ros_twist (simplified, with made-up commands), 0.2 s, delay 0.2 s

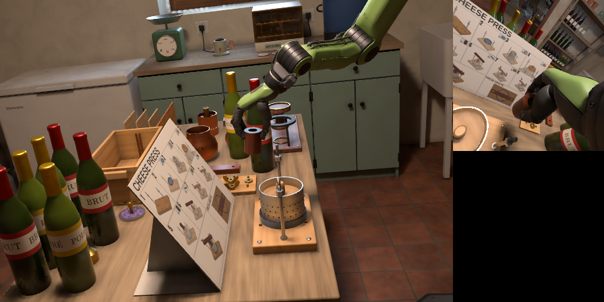R 454 -420 982, 6 -6 -100, 65 -76 9, 36, tips 15 21 124, 21 71 125, 4 73 125, -13 65 122. Base. Camera 1163 506 1408, -52 -77 -37, -80 59 -12

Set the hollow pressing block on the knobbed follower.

twist: {linear: {x: 0.020, y: 0.202, z: -0.040}, angular: {x: 0.11, y: 0.09, z: 0.54}}
gripper: {position: 0.021}
thumb: {thumb_x: 0.000, thumb_y: 0.000, thumb_z: 0.000}
index: {index_x: 0.000, index_y: 0.000, index_z: 0.000}
middle: {middle_x: 0.000, middle_y: 0.000, middle_z: 0.000}
ring: {ring_x: 0.000, ring_y: 0.000, ring_z: 0.000}
cmd_vel: {linear: {x: 0.000, y: 0.000}, angular: {z: 0.00}}
